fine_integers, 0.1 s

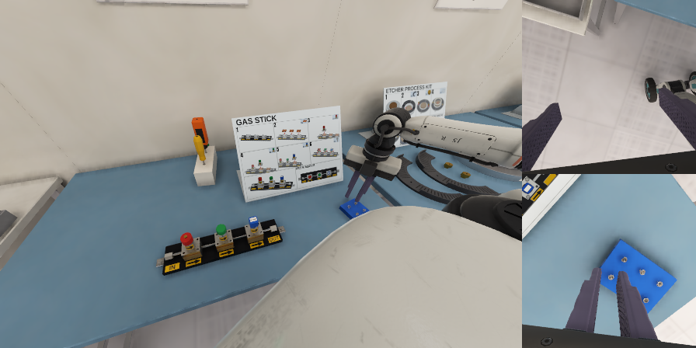R 223 -550 927, 0 0 -100, -97 -22 0, 21. L 329 501 1210, 0 0 -100, 0 -100 0, 128. Base. Head -41 41. Camera 133 -56 1370, 56 -50 -66, -66 -75 0
22284,-55044,92740,-24544,19555,3,2073,32864,50063,120967,31407,-5,11,12800,0,0,0,-7212,7218

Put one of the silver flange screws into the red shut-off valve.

22150,-55626,92630,-24902,19213,36,2073,32881,50081,120957,31408,-4,5,12800,-2,3,4,-7196,7210
